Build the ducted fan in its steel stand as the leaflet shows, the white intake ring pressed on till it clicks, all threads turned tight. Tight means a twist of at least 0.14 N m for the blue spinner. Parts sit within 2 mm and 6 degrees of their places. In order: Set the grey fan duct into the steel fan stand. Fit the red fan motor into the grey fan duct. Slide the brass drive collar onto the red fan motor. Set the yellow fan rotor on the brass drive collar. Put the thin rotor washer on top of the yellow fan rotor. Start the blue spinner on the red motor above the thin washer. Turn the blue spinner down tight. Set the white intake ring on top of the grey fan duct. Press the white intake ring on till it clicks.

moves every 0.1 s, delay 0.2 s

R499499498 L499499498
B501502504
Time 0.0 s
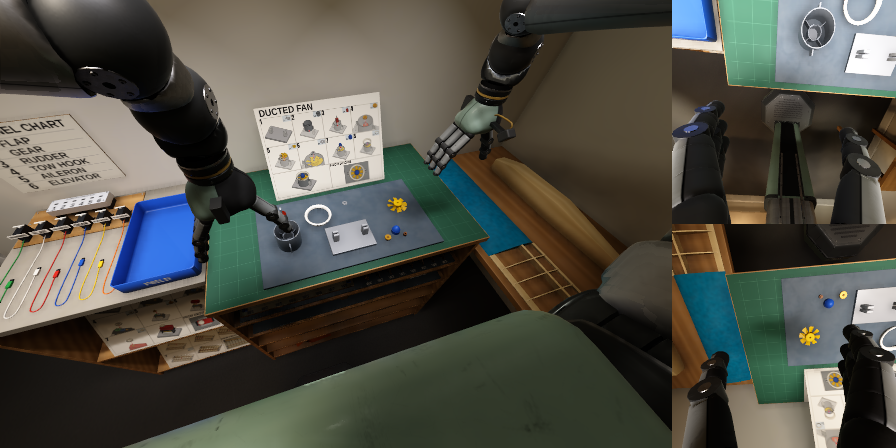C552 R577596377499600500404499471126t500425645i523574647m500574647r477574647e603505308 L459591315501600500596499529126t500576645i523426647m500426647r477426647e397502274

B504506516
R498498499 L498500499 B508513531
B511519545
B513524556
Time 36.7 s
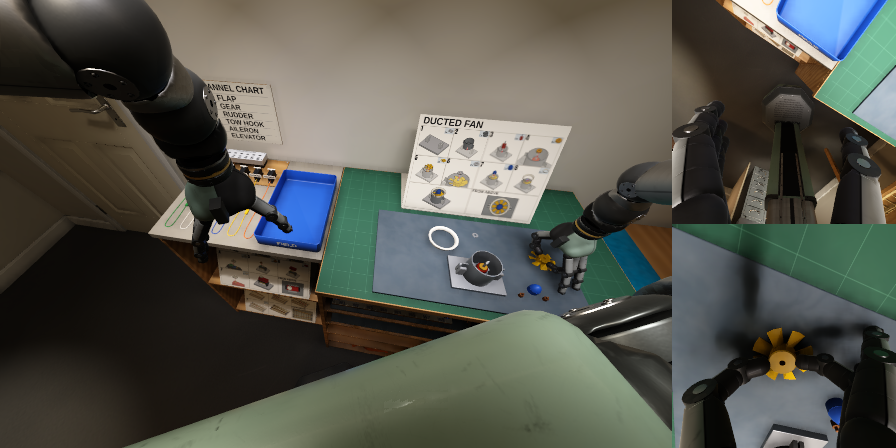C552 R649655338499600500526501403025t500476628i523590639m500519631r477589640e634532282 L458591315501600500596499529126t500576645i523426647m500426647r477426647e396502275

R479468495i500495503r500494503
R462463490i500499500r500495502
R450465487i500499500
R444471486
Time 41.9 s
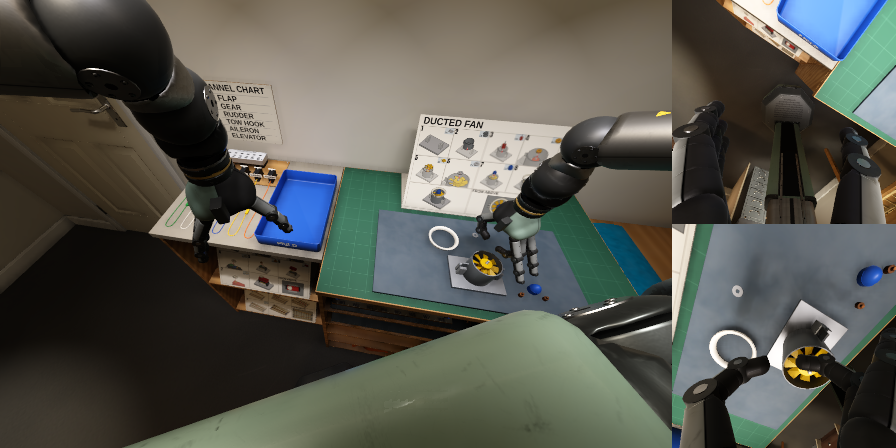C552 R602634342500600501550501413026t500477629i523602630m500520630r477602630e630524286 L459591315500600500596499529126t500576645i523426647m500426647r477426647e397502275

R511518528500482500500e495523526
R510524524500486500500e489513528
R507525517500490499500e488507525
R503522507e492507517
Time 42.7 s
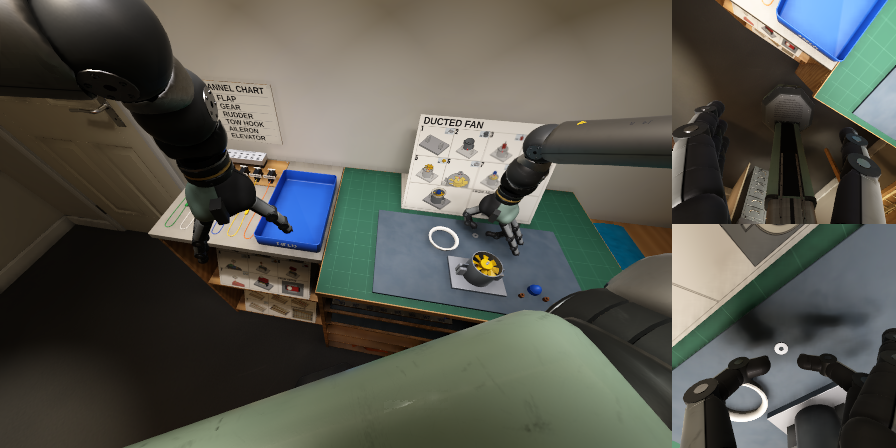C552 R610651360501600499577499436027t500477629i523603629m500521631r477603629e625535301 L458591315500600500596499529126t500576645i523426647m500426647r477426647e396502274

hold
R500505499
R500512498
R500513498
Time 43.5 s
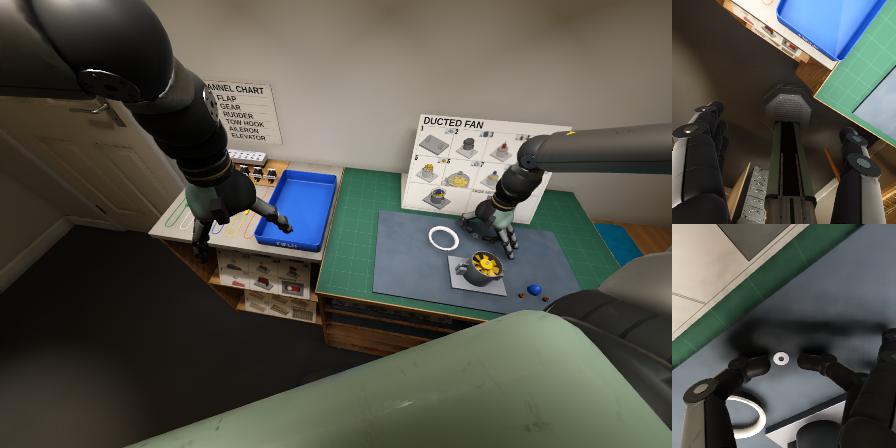C552 R610657360500600499577499436027t500477628i523603629m500522631r477603629e625537303 L458591315500600500596499529126t500576645i523426647m500426647r477426647e396502274

Rt500505500m500495500
hold
Rm500495500
Rt500503501m500495500
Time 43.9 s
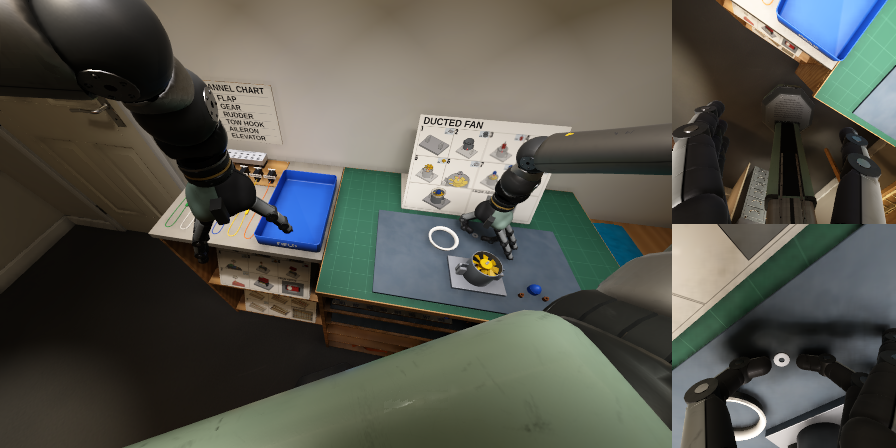C552 R610657360500600499577499436022t500479628i523603629m500519630r477603629e624537304 L458591315501600500596499529126t500576645i523426647m500426647r477426647e397502274

Rm500495500
Rt500503500m500495500
Rt500504500m500495500
Rt500504500m500495500
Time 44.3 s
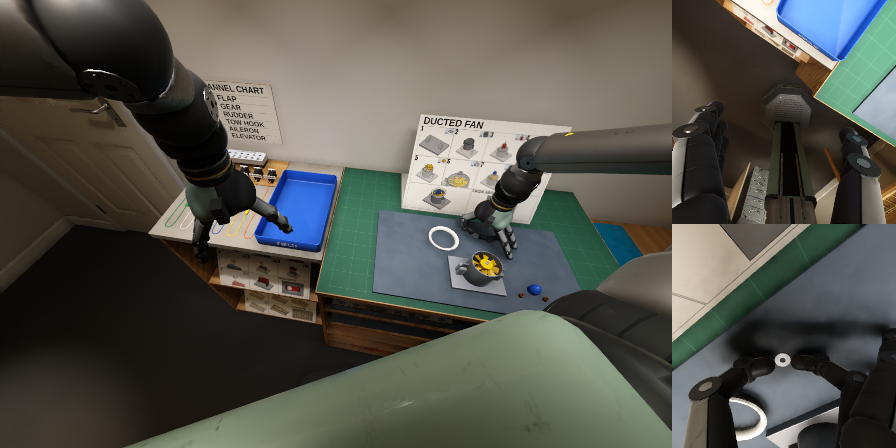C552 R609656360500600499577499436014t500482629i523603629m500513630r477603629e625537304 L459591315501600500596499529126t500576645i523426647m500426647r477426647e397502274

Rt500500499m500498499
Rt500502498i500497502m500495497r500497502
Rt500504497i500494505m500493495r500494505
Ri500494505m500492496r500494505
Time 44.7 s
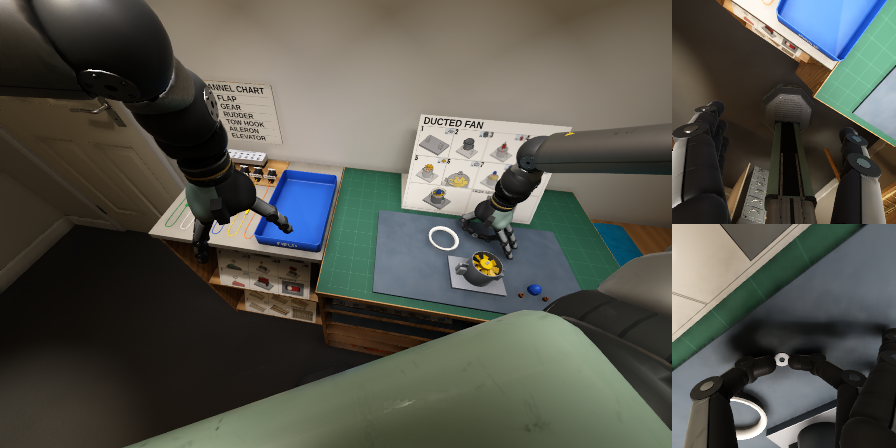C552 R610656360500600499577499436012t500482629i523602630m500512631r477602630e625537304 L459591315501600500596499529126t500576645i523426647m500426647r477426647e397502274

Rt500506498i500494505r500494505
Ri500494505r500494505
Ri500494505r500494505
hold
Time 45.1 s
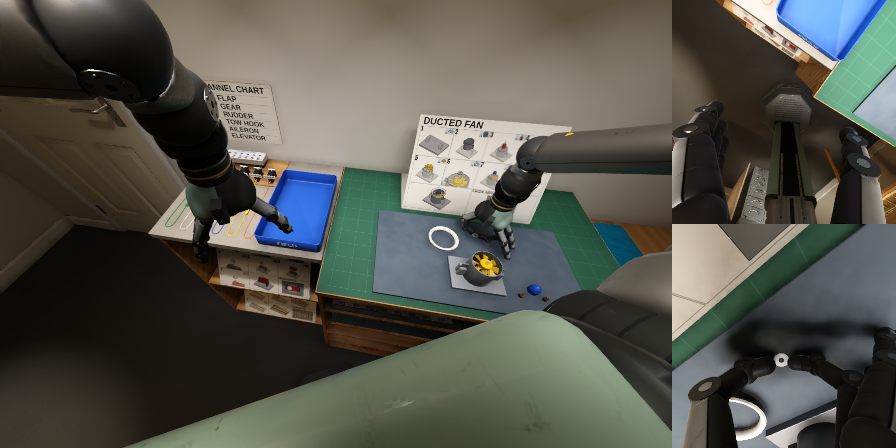C552 R610656360501600499577499436012t500482629i523597634m500511631r477597634e624537304 L459591315501600500596499529126t500576645i523426647m500426647r477426647e397502274

R499495498i500493505m500491495r500494505
R499486498500502501500
R498472497501508501500i500493504r500494504
R498459494501517500500i500494504
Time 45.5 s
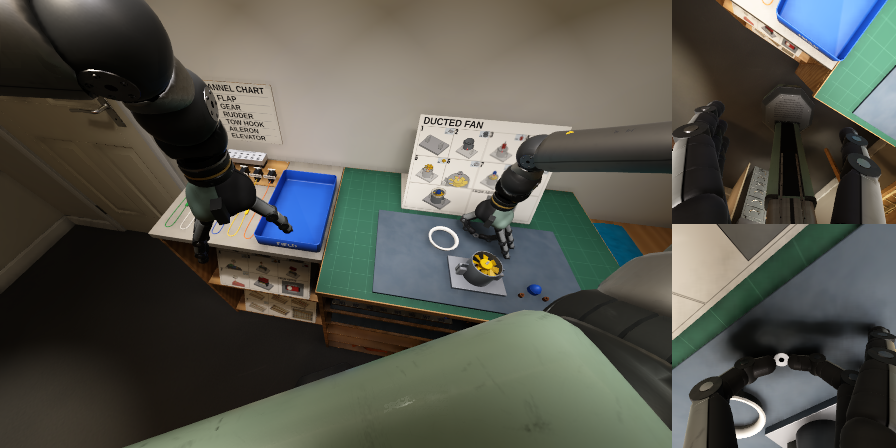C552 R609654360501600499576499435011t500482629i523591638m500511631r477592638e625536303 L458591315500600500596499529126t500576645i523426647m500426647r477426647e396502274

R495454488500525500500i500493504
R492456482500530500500e510493477
R490463476500533500500e505481478
R489471469499535500500i500497501e502475477
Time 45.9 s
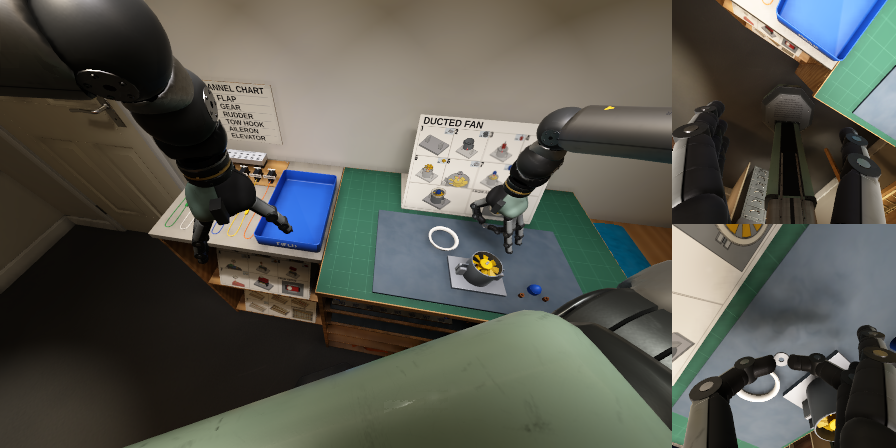C552 R607636356500600500550500413011t500482629i523584643m500511631r477585643e630533292 L458591315501600500596499529126t500576645i523426647m500426647r477426647e396502274

R487479463499536500500e504481474
R485488459499535501500i500497501e505488473
R485495459499531501500i500496501
R485503461499526500500
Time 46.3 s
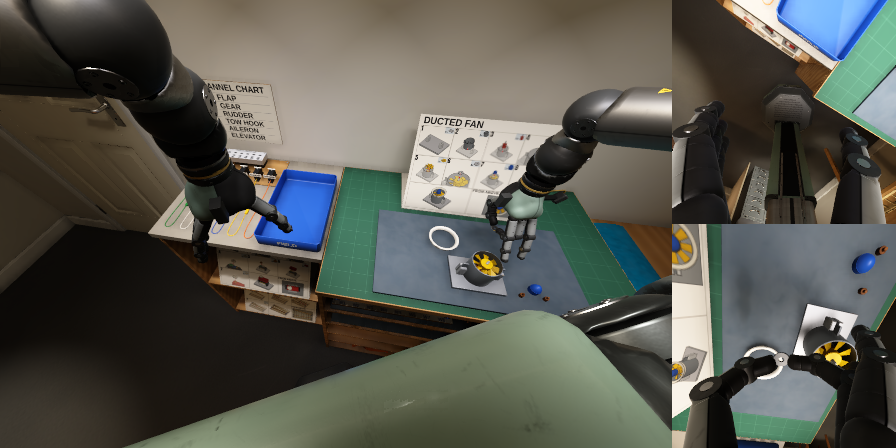C552 R602627341499600499499499400011t500482629i523581644m500511631r477585643e632524280 L458591315501600500596499529126t500576645i523426647m500426647r477426647e397502274

R486509467500520500500
R489513474500514500500
R493514483499507500500
R497513492
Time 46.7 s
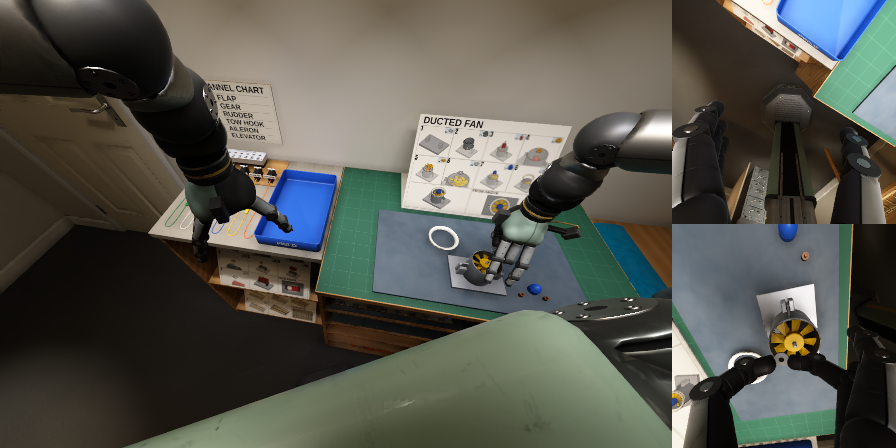C552 R597630327499600499468499405011t500482629i523577645m500511631r477585643e633522274 L458591315501600500596499529126t500576645i523426647m500426647r477426647e397502275

R499510497
hold
hold
hold
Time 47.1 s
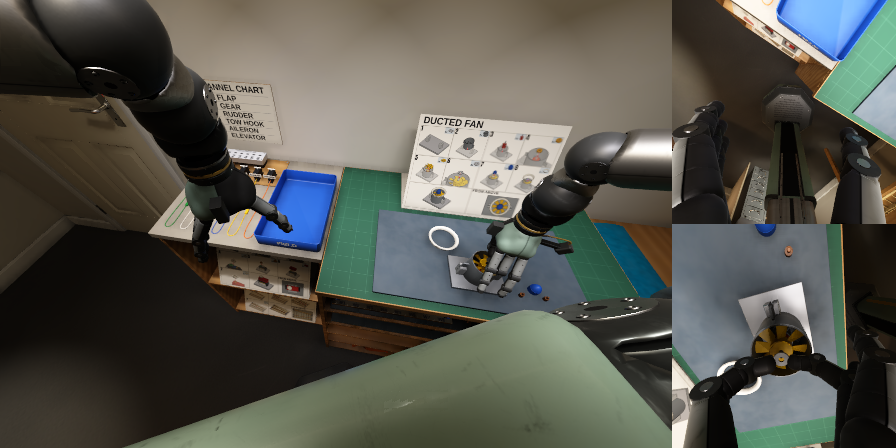C552 R596635325498600498466498406011t500482629i523577645m500511631r477585643e633524274 L458591315500600500596500529126t500576645i523426647m500426647r477426647e396502274

hold
hold
R499500500
R499501500
R499502499
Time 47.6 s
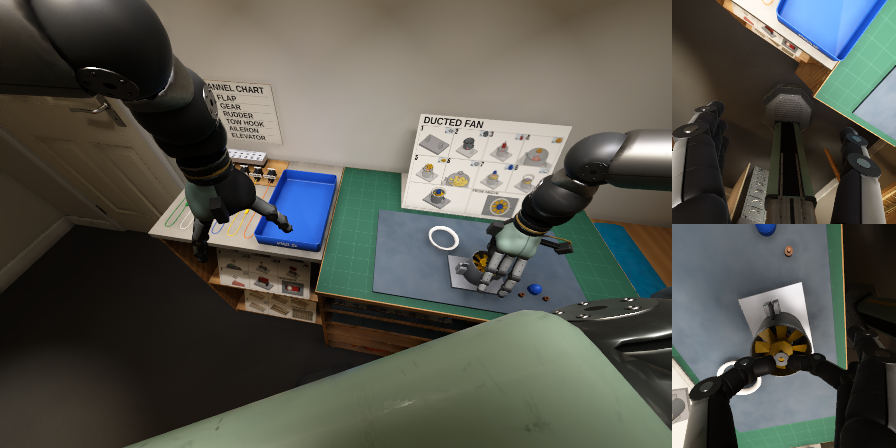C552 R596635325498600498467498406011t500482629i523577645m500511631r477585643e634524275 L458591315501600500596499529126t500576645i523426647m500426647r477426647e397502274

R499502499
R499501499
R499502499
R499503498
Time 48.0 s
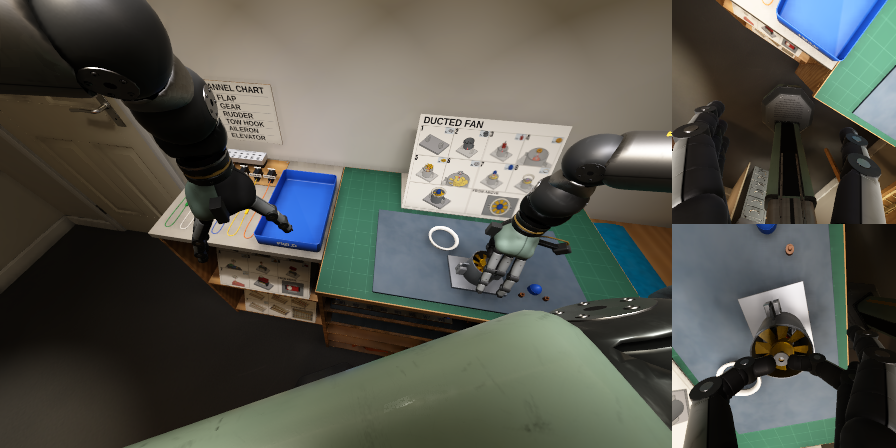C552 R596636325499600498467498406011t500482629i523577645m500511631r477585643e634525275 L458591315501600500596499529126t500576645i523426647m500426647r477426647e397502274

R500504498t500504498m500494497r500503498
R500502499t500502499m500498499r500501499
Rt500499500m500501500r500501500
hold
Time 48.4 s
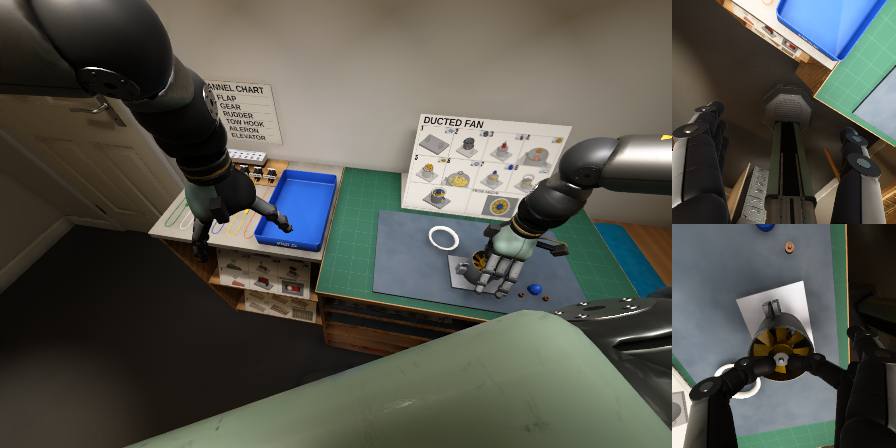C552 R596638325498600498467498406011t500482629i523577645m500511631r477585643e634526276 L458591315501600500596499529126t500576645i523426647m500426647r477426647e397502274

Rt500498500m500501500r500502499
Rt500497500i500507497m500505500r500506496
Rt500496500i500513493m500507500r500510493
Rt500498500i500518490m500506500r500511492
